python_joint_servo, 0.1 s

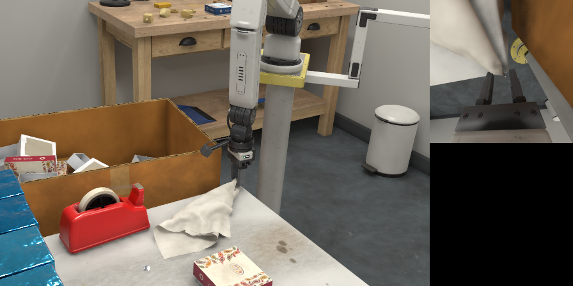R joints 12 56 128 1 -4 37, 385 -59 779, 0 0 -100, -77 -64 0, 28. Camera 1634 124 1497, -88 -18 -44, -22 97 5
arm.servo_j([0.211, 0.980, 2.239, 0.012, -0.077, 0.651])
arm.gripper.move(0.028)

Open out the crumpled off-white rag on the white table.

arm.servo_j([0.210, 0.895, 2.250, 0.031, -0.002, 0.663])
